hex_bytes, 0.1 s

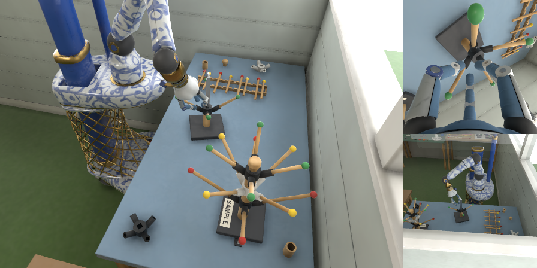R -7 650 803, 37 87 31, 72 -48 50, 22, tips 0 -19 147, 17 10 147, -17 10 147. Base. Camera 819, 1 71 70, 100 -1 0

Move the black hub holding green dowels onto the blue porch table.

7FF81A82C83684172FD87800800800800800800800800800800800800
